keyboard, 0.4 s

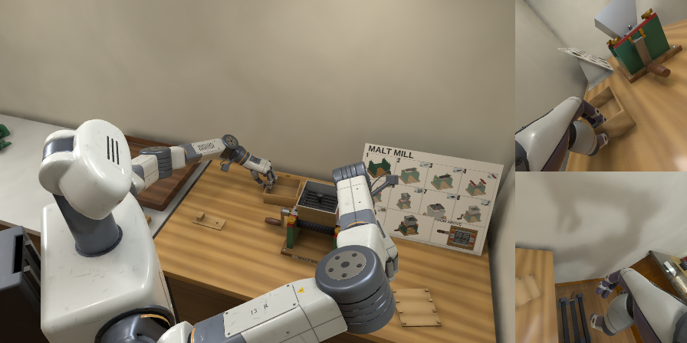R 245 754 565, 0 100 0, 45 0 -89, 35, tips 15 22 125, 24 72 125, 6 72 126, -10 41 66, -21 39 60. L 5 1016 1158, 29 95 -8, -92 30 25, 0, tips 15 -39 124, 24 -54 125, 6 -55 125, -10 -40 62, -21 -39 56. Base. Camera 1780, -2 63 78, 100 3 0

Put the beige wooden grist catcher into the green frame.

R> x1 L> r9 q1 x1 middle 0 1 -1 ring 0 -1 -4 little 0 0 -2
